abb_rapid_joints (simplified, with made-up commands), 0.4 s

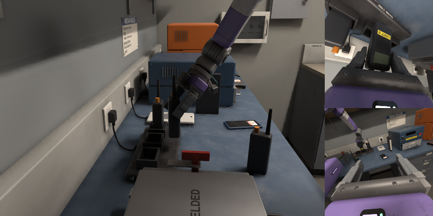R joints 28 45 4 118 68 69 18, 407 -74 277, 17 98 -7, 98 -17 -5, 94. L joints 44 39 -17 94 103 -36 -52, 225 689 163, -29 57 -77, -89 -45 0, 67. Torso joints 392. Camera -557 631 446, 94 11 -33, 11 -99 -1
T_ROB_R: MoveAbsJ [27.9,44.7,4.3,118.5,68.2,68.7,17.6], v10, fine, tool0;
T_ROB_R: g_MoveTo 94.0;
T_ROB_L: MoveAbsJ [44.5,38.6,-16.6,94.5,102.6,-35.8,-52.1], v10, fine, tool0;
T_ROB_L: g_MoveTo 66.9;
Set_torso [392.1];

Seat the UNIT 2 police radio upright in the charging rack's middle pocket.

T_ROB_R: MoveAbsJ [27.9,44.7,4.2,118.4,68.1,68.8,17.6], v10, fine, tool0;
T_ROB_L: MoveAbsJ [52.2,42.4,-13.1,81.9,107.0,-32.2,-67.6], v200, fine, tool0;
T_ROB_L: g_MoveTo 44.3;
